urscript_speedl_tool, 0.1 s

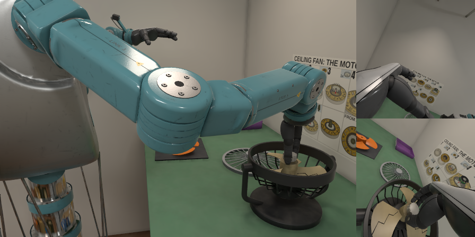R 269 280 582, 0 100 -2, 51 1 86, 33, tips 16 23 124, 24 71 125, 6 71 125. L -61 0 1010, 60 26 -76, -80 19 -57, 96, tips 15 12 123, 21 -106 124, 4 -106 125. Base. Camera 431, -1 30 96, 100 2 0

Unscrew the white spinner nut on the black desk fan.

speedl(in_tool([-0.003, 0.004, -0.002, 0.02, 0.01, 1.84]), a=5) # right
rq_move(163) # right
set_thumb([0.000, 0.000, 0.000]) # right
set_index([0.000, 0.012, 0.000]) # right
set_middle([0.000, 0.000, 0.000]) # right
speedl(in_tool([0.000, 0.000, 0.000, 0.00, 0.00, 0.00]), a=5) # left
rq_move(0) # left
set_thumb([0.000, 0.000, 0.000]) # left
set_index([0.000, 0.000, 0.000]) # left
set_middle([0.000, 0.000, 0.000]) # left
set_base([0.000, 0.000, 0.00])
